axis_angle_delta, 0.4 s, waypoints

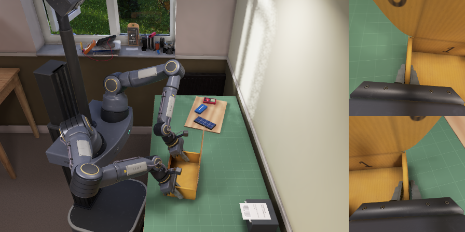R 540 -207 26, 58 7 -81, 12 -99 0, 20. L 517 16 27, 58 7 -81, 12 -99 0, 9. Base. Camera 687 -942 1078, -19 76 -62, 96 26 2

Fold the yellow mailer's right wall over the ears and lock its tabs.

right position: 0.2 0.1 -0.2; rotation: -0.31 0.95 0.00 0.6
left position: -0.2 -0.1 -0.6; rotation: 0.19 -0.31 -0.93 0.9; gripper: 2.0
base: 0.0 0.0 0.0
